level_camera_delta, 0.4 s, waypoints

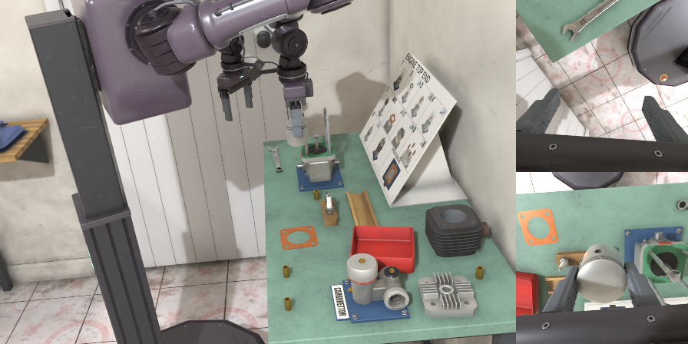R 32 541 1234, 0 100 -1, -3 1 100, 51. L -127 605 1547, 0 100 0, -56 0 -83, 95. Base. Camera 755, -5 47 88, 99 11 0

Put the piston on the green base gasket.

R537459585500502500490 L500500501500500500500
